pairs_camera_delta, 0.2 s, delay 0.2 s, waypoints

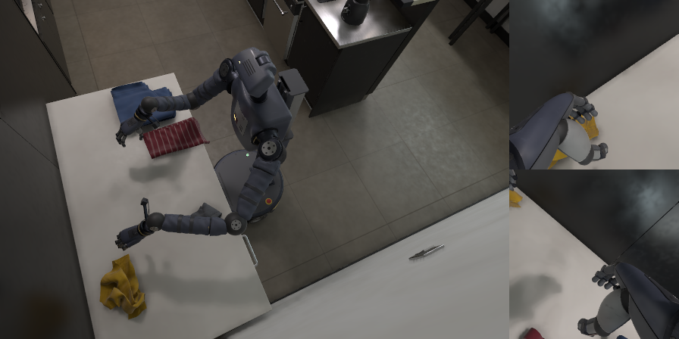R -594 -138 1459, -23 54 81, -79 38 -48, 70, tips 15 5 124, 21 89 125, 4 89 125, -12 90 121, -27 90 109. L -539 294 1307, -29 40 87, 88 -25 40, 51, tips 15 -14 124, 21 -79 125, 4 -80 126, -13 -80 122, -28 -82 109. Base. Camera 2252, 11 -41 -90

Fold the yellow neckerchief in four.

R: position x=-1 y=-1 z=+0 rotation rx=+0.4 ry=+0.2 rz=+0.4 grip=-1 thumb thumb_x=+0 thumb_y=+0 thumb_z=+1 index index_x=+0 index_y=+0 index_z=+0 middle middle_x=+0 middle_y=+0 middle_z=+0 ring ring_x=+0 ring_y=+0 ring_z=+0 little little_x=+0 little_y=+1 little_z=+1 | L: position x=-11 y=+67 z=-21 rotation rx=-6.3 ry=-7.4 rz=+2.2 grip=+3 thumb thumb_x=+0 thumb_y=+1 thumb_z=+0 index index_x=+0 index_y=-2 index_z=+0 middle middle_x=+0 middle_y=-2 middle_z=+0 ring ring_x=+0 ring_y=-2 ring_z=+0 little little_x=+0 little_y=-2 little_z=+0 | base forward=+1 left=+0 turn_left=+0.0
